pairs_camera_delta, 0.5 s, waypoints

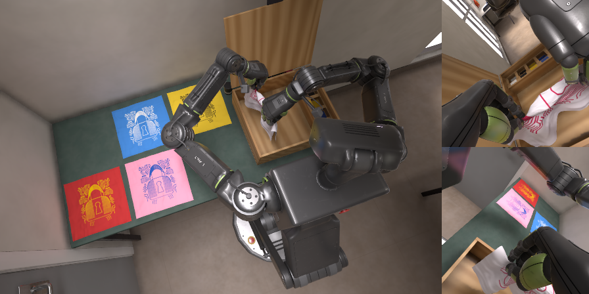R 189 -96 1026, 4 31 95, -93 36 -8, 0, tips 18 40 122, 23 53 125, 5 45 124, -13 47 122, -27 49 109. L 136 -233 1074, 4 32 95, -94 33 -7, 0, tips 15 -40 122, 22 -49 125, 3 -44 124, -12 -47 122, -28 -49 110. Base. Camera 1194, -3 -32 -95

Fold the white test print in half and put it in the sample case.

R: position x=+4 y=-3 z=+2 rotation rx=-0.2 ry=-0.1 rz=+0.2 thumb thumb_x=+1 thumb_y=+27 thumb_z=-14 index index_x=-4 index_y=-19 index_z=-9 middle middle_x=+0 middle_y=-6 middle_z=-4 ring ring_x=+0 ring_y=+0 ring_z=+0 little little_x=+0 little_y=+0 little_z=+0 | L: position x=+4 y=-3 z=+2 rotation rx=-0.1 ry=-0.1 rz=+0.1 thumb thumb_x=+4 thumb_y=-29 thumb_z=-15 index index_x=-3 index_y=+16 index_z=-9 middle middle_x=+2 middle_y=+6 middle_z=-4 little little_x=+0 little_y=-1 little_z=+0 | base forward=+0 left=+0 turn_left=+0.0
